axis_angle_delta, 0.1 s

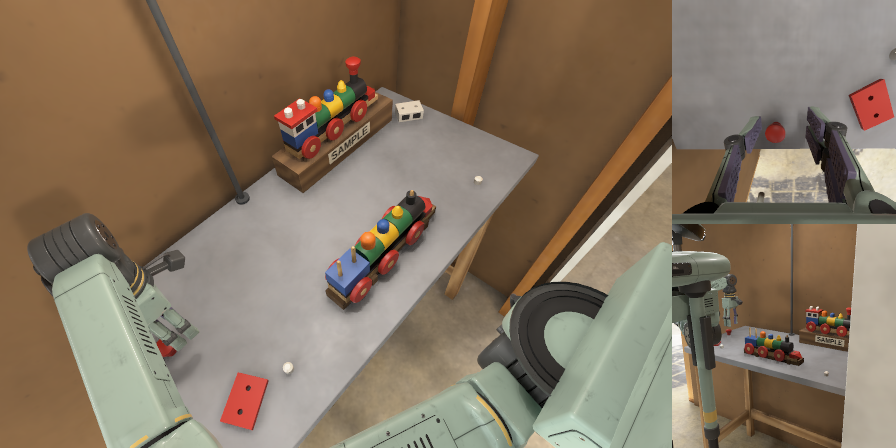R 701 296 88, -1 -1 -100, -100 -1 1, 58. Base. Camera 303 227 667, 46 -38 -81, -72 -69 -9

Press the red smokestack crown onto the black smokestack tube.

position: 1.3 3.5 -1.1; rotation: 0.84 -0.55 0.00 0.7
base: 0.0 0.0 0.0
